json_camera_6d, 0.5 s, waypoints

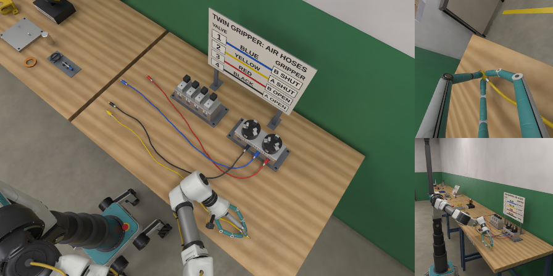R 138 362 1009, 61 70 38, -47 -6 88, 10, tips 0 -10 198, 11 4 199, -11 4 199. Camera 1998, 1 -38 -92
{"arm": {"position": [0.138, 0.362, 1.009], "rotation": [-0.638, 0.712, -0.293, -0.472, -0.061, 0.879], "gripper": 0.010, "thumb": [0.000, -0.010, 0.198], "index": [0.011, 0.004, 0.199], "middle": [-0.011, 0.004, 0.199]}}

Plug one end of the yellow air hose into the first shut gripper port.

{"arm": {"position": [0.126, 0.278, 1.022], "rotation": [-0.295, 0.887, -0.356, -0.575, 0.133, 0.807], "gripper": 0.000, "thumb": [0.000, -0.007, 0.197], "index": [-0.002, 0.001, 0.195], "middle": [0.002, 0.000, 0.194]}}
